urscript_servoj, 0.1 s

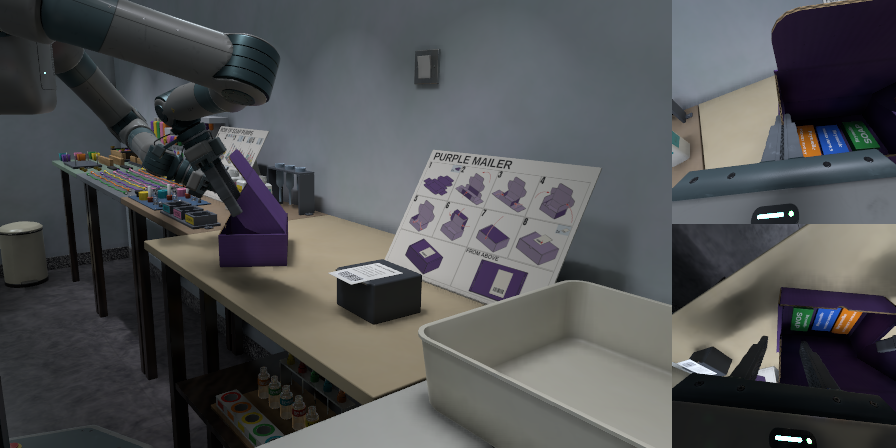R joints 74 15 -108 124 -139 100 131, 497 -35 140, 48 -12 -87, 30 95 3, 60. L joints 35 48 -86 125 -26 -65 89, 561 168 109, 87 -20 -45, -21 -98 3, 2. Torso joints 820. Base. Camera 312 -1297 386, 31 92 -22, 95 -32 0
servoj([1.2968, 0.2603, -1.8808, 2.1622, -2.4179, 1.7374, 2.2925]) # right
rq_move(136) # right
servoj([0.6169, 0.8433, -1.4960, 2.1730, -0.4497, -1.1281, 1.5592]) # left
rq_move(251) # left
set_torso([0.820])
set_base([0.000, 0.000, 0.0000])

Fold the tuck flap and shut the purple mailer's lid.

servoj([1.3854, 0.2182, -1.8725, 2.2342, -2.2922, 1.7627, 2.3100]) # right
servoj([0.6202, 0.8435, -1.4974, 2.1714, -0.4376, -1.1270, 1.5550]) # left
rq_move(255) # left
